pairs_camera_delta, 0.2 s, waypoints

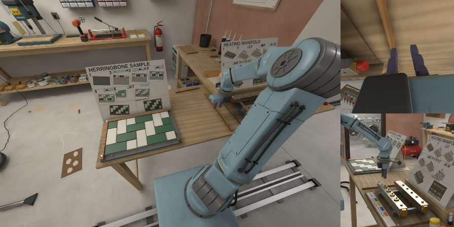R 295 -46 681, 0 68 73, -95 22 -20, 26. Base. Head -15 47. Camera 534, 0 -68 -73

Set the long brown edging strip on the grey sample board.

position x=+23 y=+2 z=+27 rotation rx=+0.0 ry=+3.4 rz=+3.0 | base forward=+0 left=-1 turn_left=+0.0 | head pan=+0.6 tilt=+0.3
